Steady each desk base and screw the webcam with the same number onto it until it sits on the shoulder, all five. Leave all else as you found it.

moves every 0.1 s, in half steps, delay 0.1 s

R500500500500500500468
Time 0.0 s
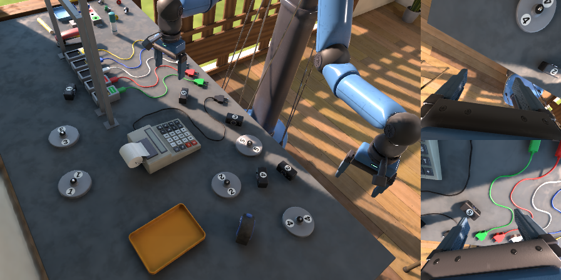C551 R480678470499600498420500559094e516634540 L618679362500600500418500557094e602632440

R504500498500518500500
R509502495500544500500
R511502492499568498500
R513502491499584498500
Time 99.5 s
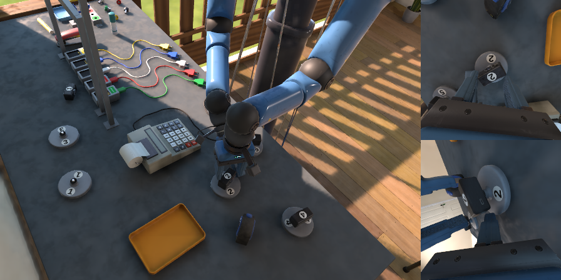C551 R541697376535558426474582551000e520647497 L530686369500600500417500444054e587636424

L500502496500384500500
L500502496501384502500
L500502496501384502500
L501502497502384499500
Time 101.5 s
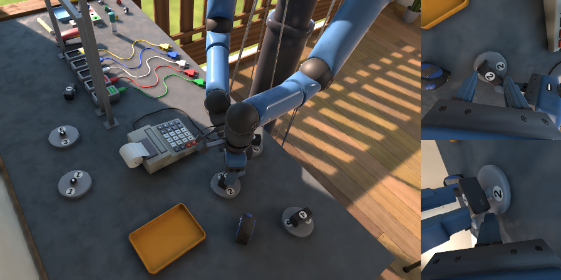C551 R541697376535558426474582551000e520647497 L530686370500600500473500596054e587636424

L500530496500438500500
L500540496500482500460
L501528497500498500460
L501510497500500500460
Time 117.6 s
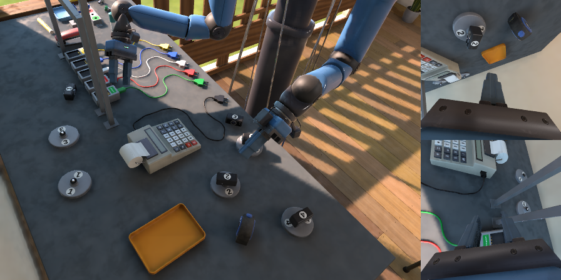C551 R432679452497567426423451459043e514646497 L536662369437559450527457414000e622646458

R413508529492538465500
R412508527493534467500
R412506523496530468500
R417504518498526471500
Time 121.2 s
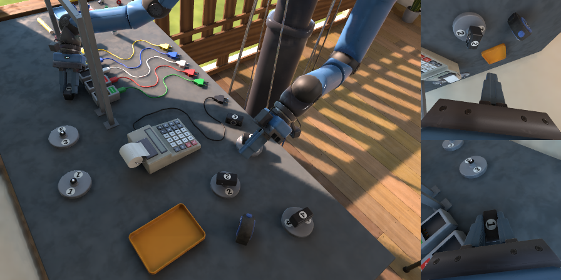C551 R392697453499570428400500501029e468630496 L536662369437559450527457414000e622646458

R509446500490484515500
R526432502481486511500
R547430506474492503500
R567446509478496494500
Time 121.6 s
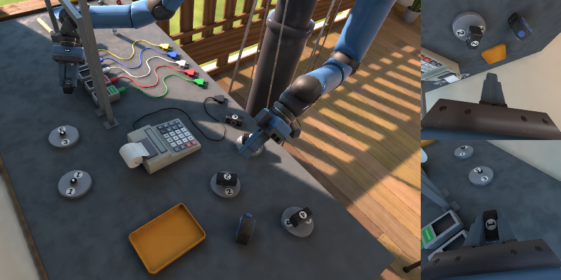C551 R396686453501562422401492493029e476635498 L535662369437559450527457414000e622646458

R580466509486498487500
R586486507495500482500
R589496504502502478500
R590502501506502478500
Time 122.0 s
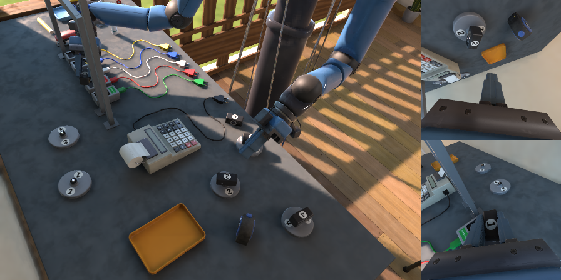C551 R414679455507556417400501493029e492642499 L535662369437559450527457414000e622646458

R591504496510502481500
R592502488513502482500
R590500480514502483500
R586498473514500488500
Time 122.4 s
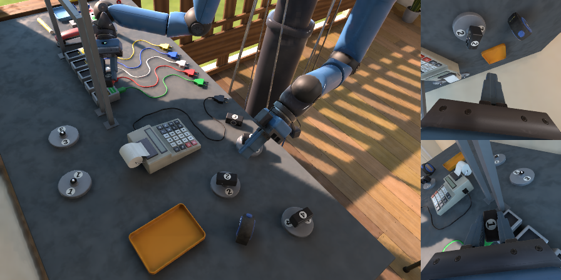C551 R436680452514562423402517496029e508646497 L535662369437559450527457414000e622646458

R584494465515498490500
R578490459514496492500
R575488454511494494500
R576486447510494497500
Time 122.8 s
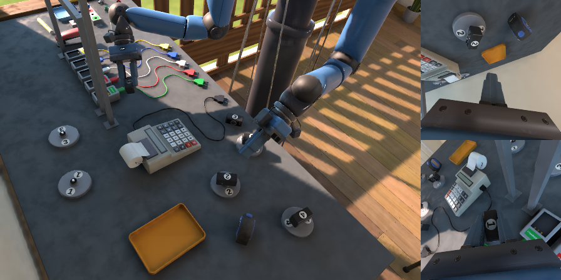C551 R452678445519569430403523496029e521647497 L535662369437559450527457414000e622646458

R576484438509494500500
R577482428506492503500
R578482421505492504500
R573484417501494506500
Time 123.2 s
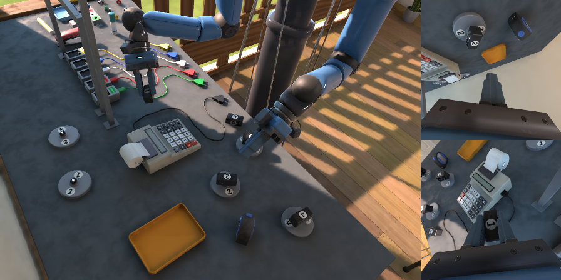C551 R469675430522574436403522493029e528646501 L535662369437559450527457414000e622646458

R567488413499494510500
R562490409497494511500
R560494406494496510500
R557500400492500511500
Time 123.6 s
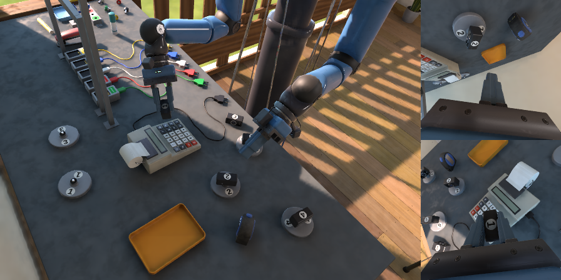C551 R484673410519575437402515489029e526646504 L535662369437559450527457414000e622646458

R554508395492502511500
R551522394492504511500
R546534393491506512500
R538550399491506512500
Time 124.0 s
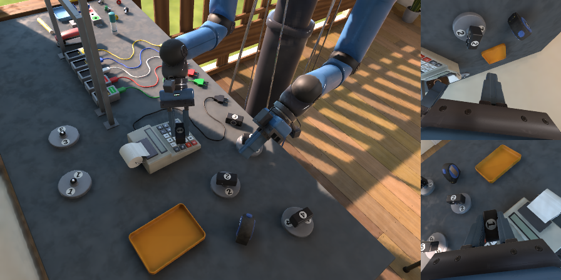C551 R496677387511573433401506490029e520647498 L535662369437559450527457414000e622646458

R531564408491506509500
R521568427494508506500
R512562448496508505500
R508550468496506502500
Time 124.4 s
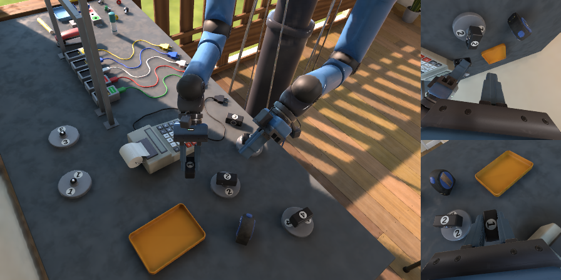C551 R503690369503571429400500496029e518646488 L535662369437559450527457414000e622646458

R503538485499506498500
R499524494
R497510499500502500500
R496508502
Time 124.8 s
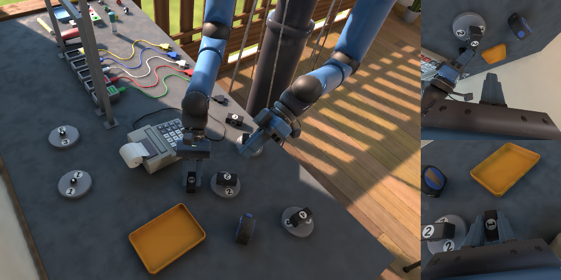C551 R504697365501569428400500499029e518646485 L535662369437559450527457414000e622646458

hold
R498508501
hold
R499500498500500500500
hold
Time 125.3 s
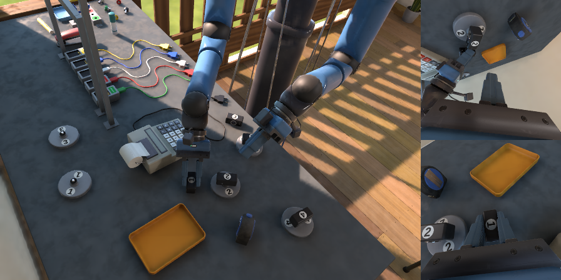C551 R504697365501569428400500499029e518646485 L536662369437559450527457414000e622646458

hold
hold
hold
R499500503500500500514
hold
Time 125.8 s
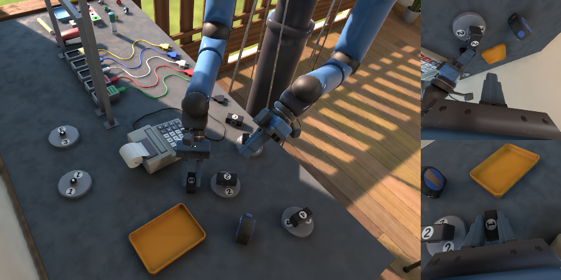C551 R503697365501569428400500499029e518646485 L535662369437559450527457414000e622646458

R500500500
hold
hold
hold
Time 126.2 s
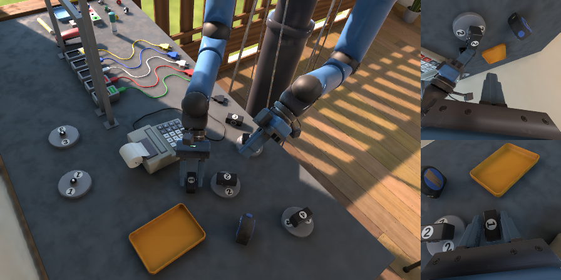C551 R503697365501570428400500499043e518646485 L535662369437559450527457414000e622646458

hold
hold
R498478513503494505500
R497458524506486515520
R500450525510468531500
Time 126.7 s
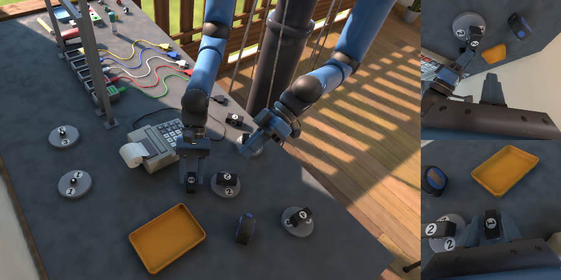C551 R503693368500571430400495494043e518646488 L535662369437559450527457414000e622646458

R502452520515448549500
R500468512520434557500
R500484504523426558500
R499494498524420555500
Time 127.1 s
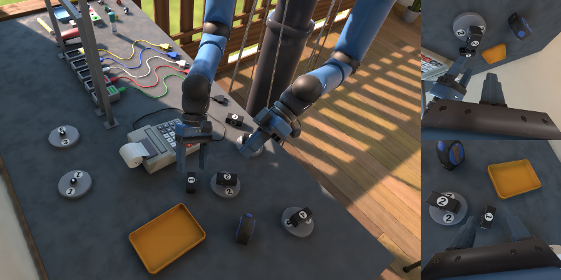C551 R503685371500582443431459441063e518646484 L536662369437559450527457414000e622646458

R500500496524418553500
R500502496524418548500
R501500497524416544500
R501500497524412539500
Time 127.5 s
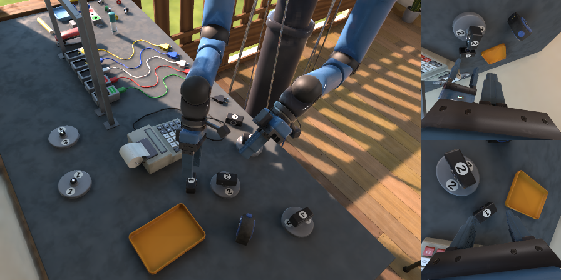C551 R503685370501591457489458410063e516643473 L535662369437559450527457414000e622646458

R500500496525410537500
R500500496524410532500
R502500495524410528500
R500500496524408523500
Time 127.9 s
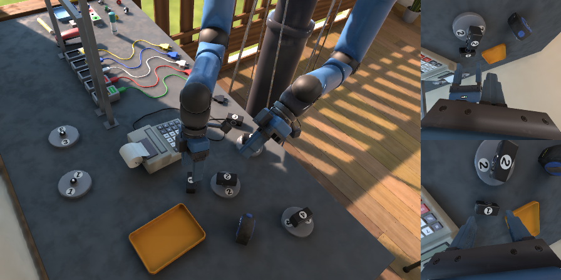C551 R503686369500597476559480422063e515639462 L535662369437559450527457414000e622646458

R501502497524406519500
R501506497523408513500
R501508497523414508500
R500512500519432506500
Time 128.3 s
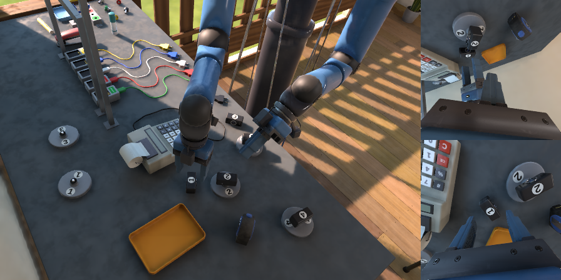C551 R503687368500600494597498477063e514634451 L535662369437559450527457414000e622646458

R500516500513452502500
R500510500507474501500
hold
hold
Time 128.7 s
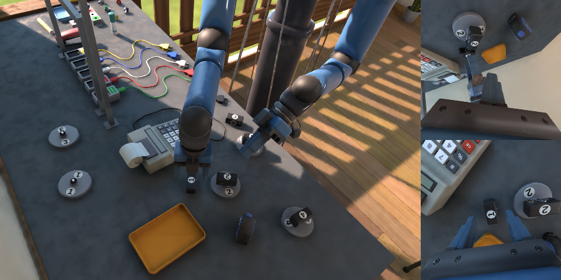C551 R503689368500600501600500500063e514631447 L535662369437559450527457414000e622646458

hold
hold
R500516500498502501490
R500532500
R501536502
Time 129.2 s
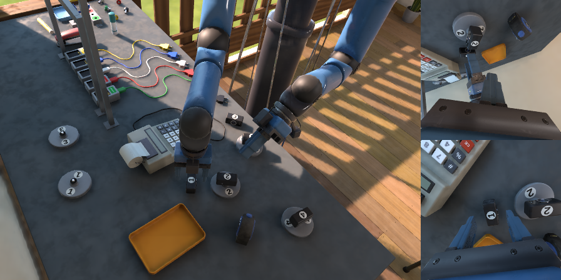C551 R503693369499600500600501499056e514632448 L535662369437559450527457414000e622646458

R500532500
R500526500
R500518500
hold
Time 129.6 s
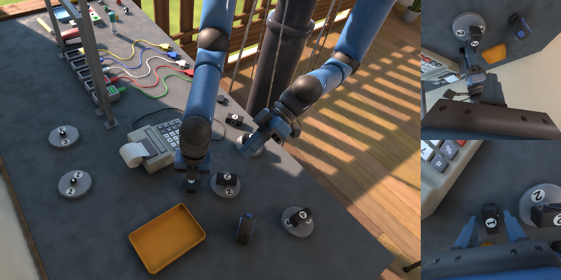C551 R503699369499600500600501499053e514631447 L535662369437559450527457414000e622646458

hold
R500500500499500498460
R501500502499500498460
R501500502500500500460
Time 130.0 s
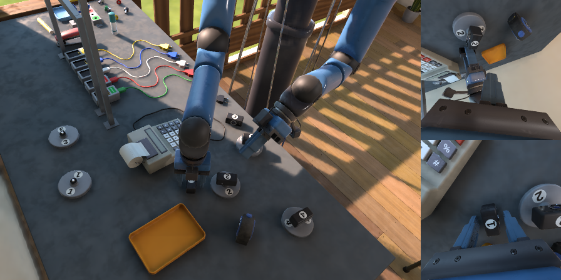C551 R503699369500600500600500499053e514631447 L535662369437559450527457414000e622646458

R500500500
hold
R500498500500500500460
hold
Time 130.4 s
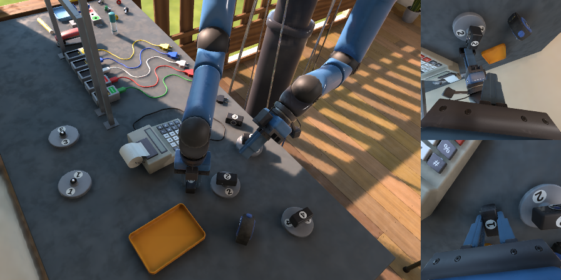C551 R503699369500600500600500499029e514631447 L535662369437559450527457414000e622646458

hold
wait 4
R496472497496498500500 L486488499496512497500
R490444494488494502500 L470474496490524494500
R473420488479486507500 L457462492483536489500
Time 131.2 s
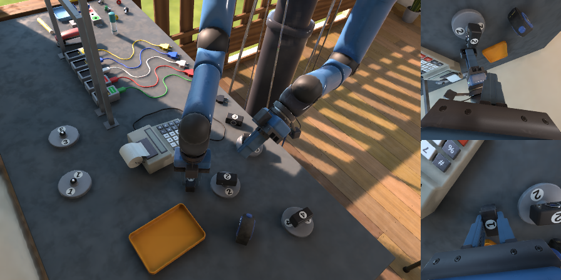C551 R502693368499600495600501501028e514633450 L532659368433559454518453414000e620646455

R455402481472476511500 L445450491476546486500
R440396474467470516500 L438440491470554487500
R428400469467466518500 L435436490467560486500
R421402468475466521500 L431436487463562486500
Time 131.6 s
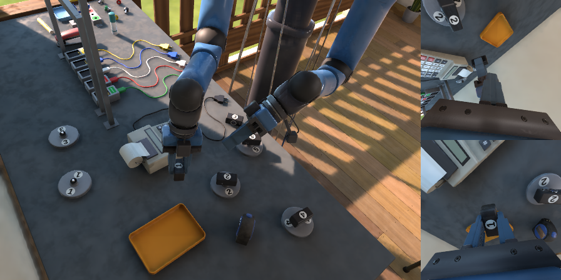C551 R490671362492595471597514522028e511636455 L519647366424558470479435427000e609645441

R419404469482468521500 L429438487460562490500
R417408470493466520500 L427440488462560493500
R417412473505466518500 L429444487460560494500
R420420478520464512500 L430450488459562500500
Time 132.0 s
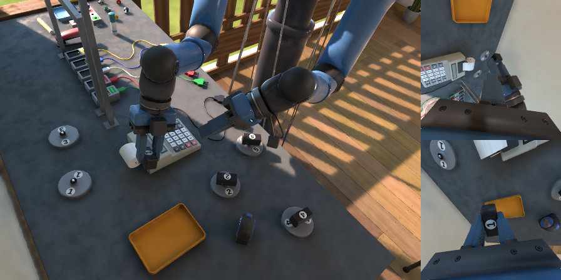C551 R471650356488592463584530545028e502629447 L503633363418557490448421468000e595638424

R424428482532460508500 L431454490461562503500
R435442485537464500500 L435460490462560505500
R448456492537470496500 L441466489465554508500
R456460495531476494500 L451470493474542507500
